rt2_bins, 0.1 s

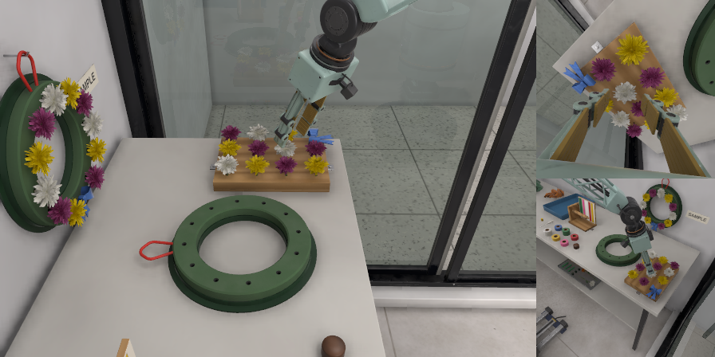R 768 -692 95, 28 -28 -92, 71 71 0, 69. Base. Camera 812 238 655, 2 -80 -61, -100 -2 -1

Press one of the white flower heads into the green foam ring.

0 131 125 126 128 128 128 155 128 128 128
